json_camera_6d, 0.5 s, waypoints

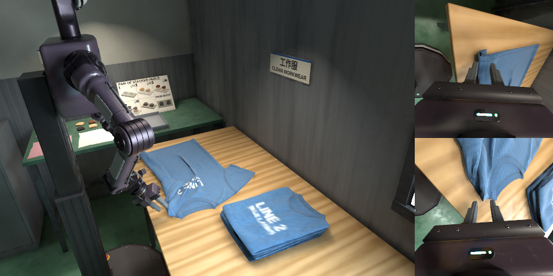R -192 288 1215, 55 63 55, 83 -46 -31, 28. L -430 55 1726, 55 63 55, 73 -68 4, 28. Base. Camera 842, -6 -90 -44
{"right": {"position": [-0.192, 0.288, 1.215], "rotation": [-0.056, -0.627, 0.777, 0.830, -0.462, -0.313], "gripper": 0.028}, "left": {"position": [-0.430, 0.055, 1.726], "rotation": [-0.395, -0.382, 0.835, 0.733, -0.680, 0.036], "gripper": 0.028}, "base": [0.000, 0.000, 0.000]}

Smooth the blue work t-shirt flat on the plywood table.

{"right": {"position": [-0.165, 0.235, 1.201], "rotation": [0.398, -0.681, 0.614, 0.797, -0.075, -0.600], "gripper": 0.034}, "left": {"position": [-0.404, 0.003, 1.716], "rotation": [-0.393, -0.383, 0.836, 0.806, -0.581, 0.113], "gripper": 0.032}, "base": [0.000, 0.000, 0.000]}
